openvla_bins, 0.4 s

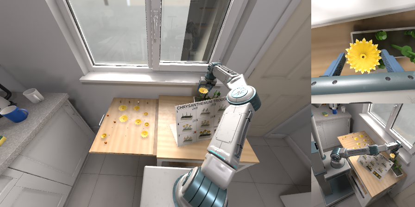R 399 -116 924, 3 54 84, 99 9 -9, 80. Base. Head 3 46. Camera 768, 0 -70 -72

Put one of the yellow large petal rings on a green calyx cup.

128 130 134 128 128 128 162 128 128 128 128 128
